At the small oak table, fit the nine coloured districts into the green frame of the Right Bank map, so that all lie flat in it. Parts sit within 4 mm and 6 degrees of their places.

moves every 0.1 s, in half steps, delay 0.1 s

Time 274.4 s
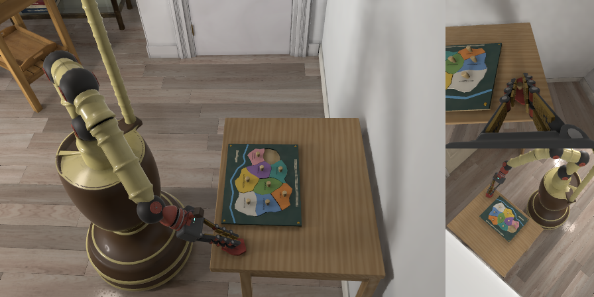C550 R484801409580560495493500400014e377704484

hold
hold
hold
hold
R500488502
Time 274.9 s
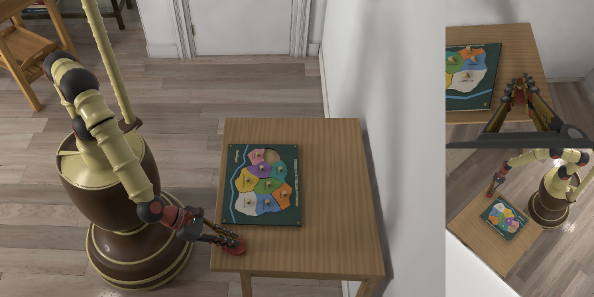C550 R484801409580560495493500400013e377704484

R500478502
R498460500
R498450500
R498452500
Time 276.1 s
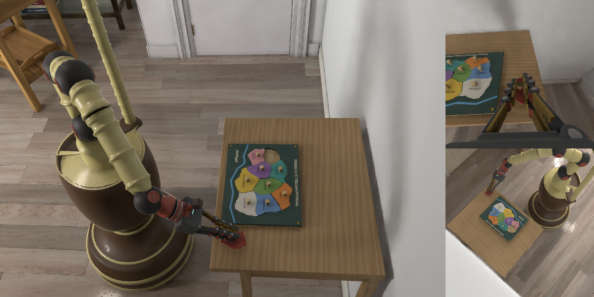C550 R485790410580560493491500400013e375699489

R521494555500522500500
R529494574498530500500
R536494587500534500500
R537496593500538500500
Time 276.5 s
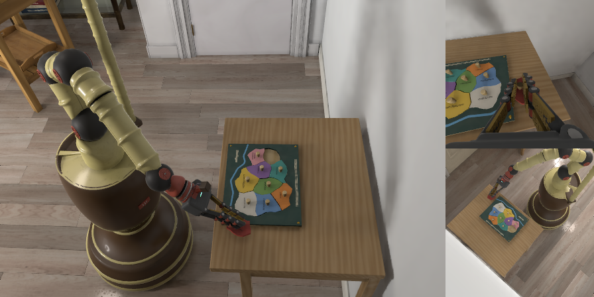C550 R491790424577560477471500404013e371696501

R537494593500538500500
R537494593500538500500
R535494593500538500500
R535496593500538500500
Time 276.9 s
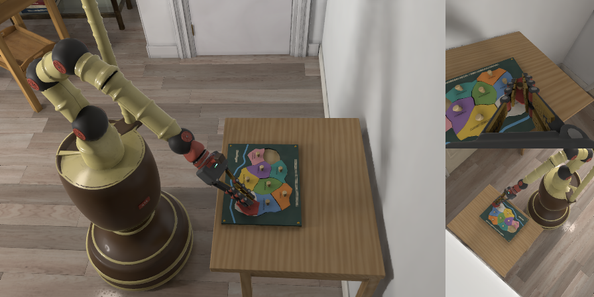C550 R499790443567560457446500416013e370694508

R537494591500538500500
R537494591500538500500
R537494593500538500500
R535496593500538498500
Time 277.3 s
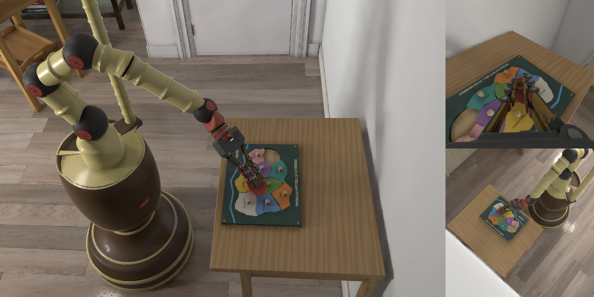C550 R507789463553560440425500434013e381694512

R537494593500538498500
R537494591500538500500
R537496593500538500500e605524545
R535504591500538500500e607534549
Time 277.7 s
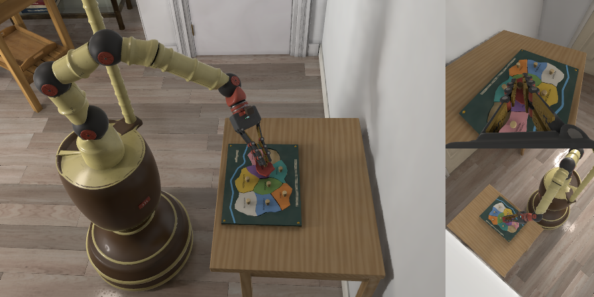C550 R516789485533560427409500459013e399697520

R534510585498536498500
R524524563500526500500
R515528538500516498500
R504522515500508498500
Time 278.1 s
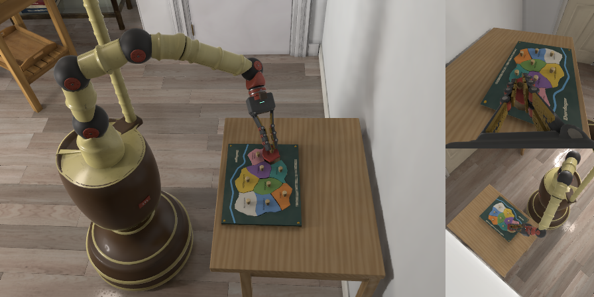C550 R521794497519560422403500476013e415705528

R500510502
R498502498
hold
R498498500
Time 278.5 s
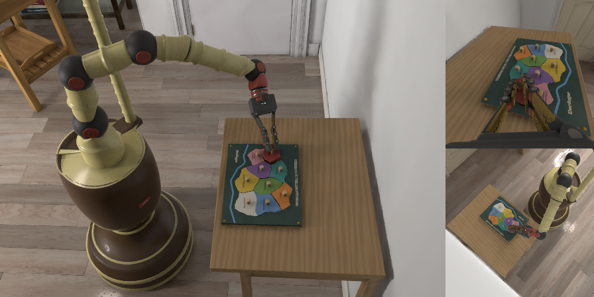C550 R521796497519560422403500476013e417706529

hold
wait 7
R496496498
hold
hold
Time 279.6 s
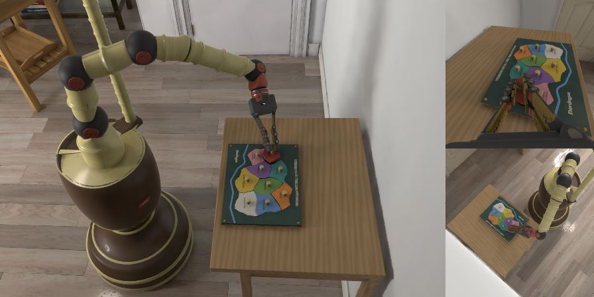C550 R521796497519560422403500476013e417706529

hold
R496500500502500498500
R496504500
R496506500502500498500
R498504500
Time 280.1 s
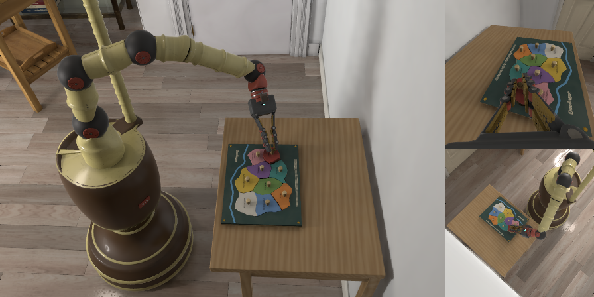C550 R521797496520560423403501476013e416707528

R498504500
R498504500
R496504500
R496502500
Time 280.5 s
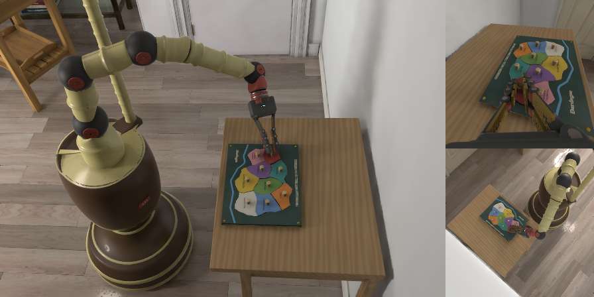C550 R521798497520560423403502476013e417707528

R498500500
R498498500
R498500502
R498500500
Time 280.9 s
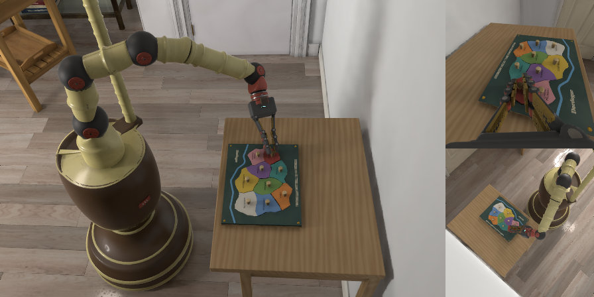C550 R521799497520561423403502476013e417707529

R498500500
hold
hold
R496498500500500500515
hold
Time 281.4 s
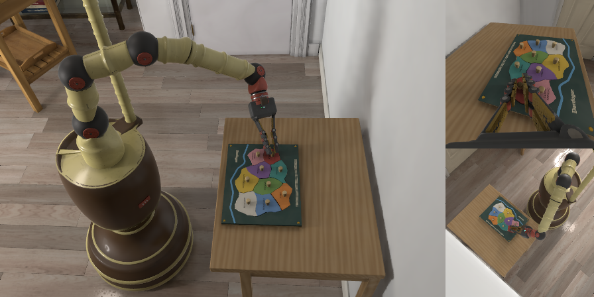C550 R521800497520561423403501476013e417708529

hold
hold
hold
hold
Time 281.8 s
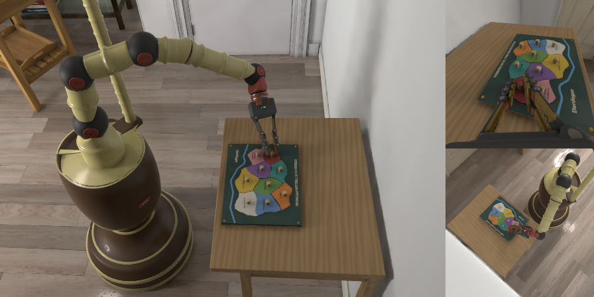C550 R521800497520561423403501476028e417708529

hold
hold
R498484500
R498470500
R495446495
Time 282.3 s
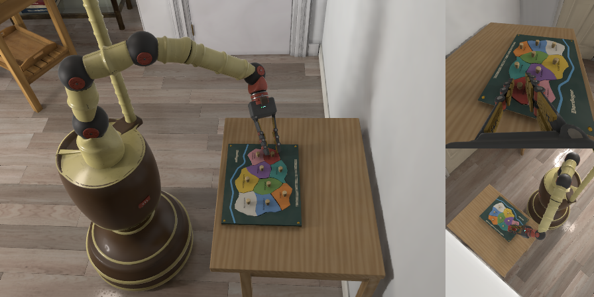C550 R521798497520560423403501476028e417707528

R489430489502504500540
R480412469504510500540
R470410450506516503540
R464410435508518503540
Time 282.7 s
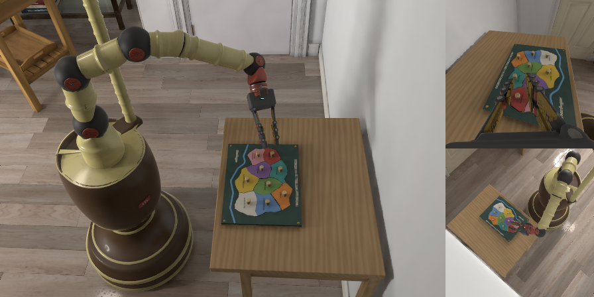C550 R517780489514563424401501483028e411699525

R460418433508520503540
R465434443508516503540
R473452458506512503540
R483472476502508502540
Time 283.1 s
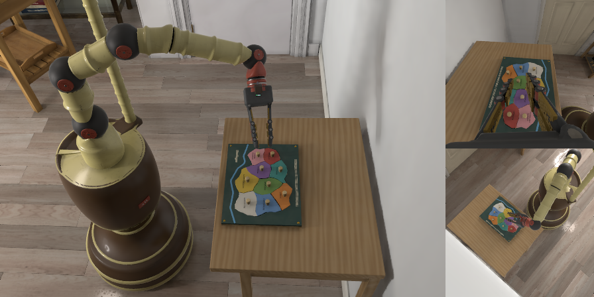C550 R510768479505567426400500493042e407693519

R491484489500506500540
R497492496500502500540
R496494498500500500540
R496496500498500500540
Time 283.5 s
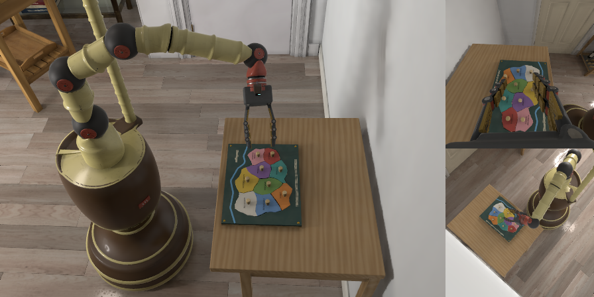C550 R510767478504567426400500494072e407692519

R496496500498500500540
R498498500500500500540
R496496500500500500540
R496496500500500500533
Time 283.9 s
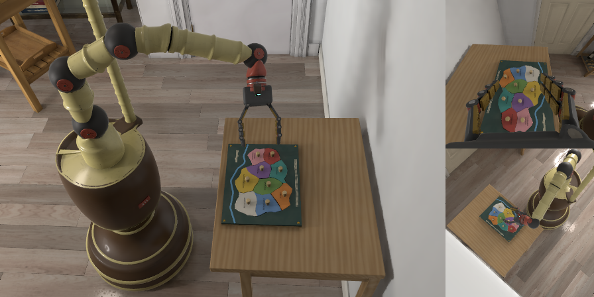C550 R510767478504567426400500495112e407693519

hold
hold
hold
hold
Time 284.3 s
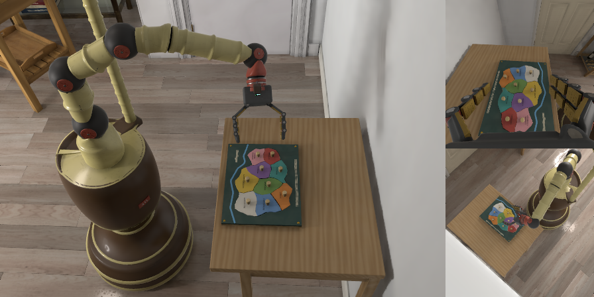C550 R510767478504567426400500495132e407692519

hold
hold
hold
hold
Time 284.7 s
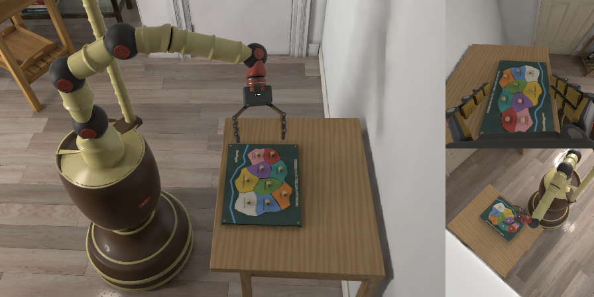C550 R510767478504567426400500495132e407692519

hold
hold
hold
hold
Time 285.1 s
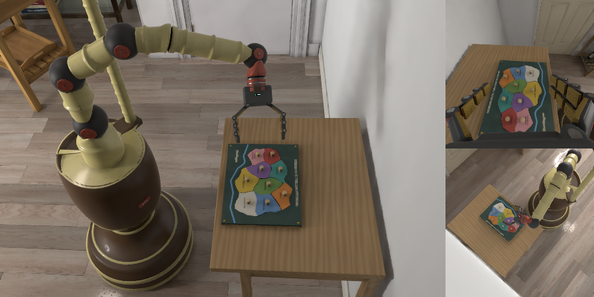C550 R510767478504567426400500495132e407692519

done
